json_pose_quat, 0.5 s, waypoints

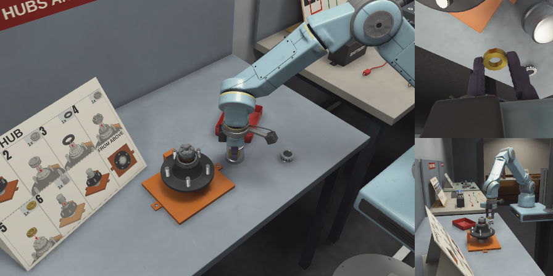R 447 419 984, -1 0 -100, 74 -67 0, 30. Base. Camera -83 948 1755, 56 -46 -69, -64 -77 0
{"arm": {"position": [0.447, 0.419, 0.984], "rotation": [0.001, -0.914, -0.405, 0.003], "gripper": 0.030}, "base": [0.000, 0.000, 0.000]}

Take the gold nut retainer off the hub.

{"arm": {"position": [0.431, 0.392, 0.892], "rotation": [0.000, -0.913, -0.408, 0.004], "gripper": 0.001}}
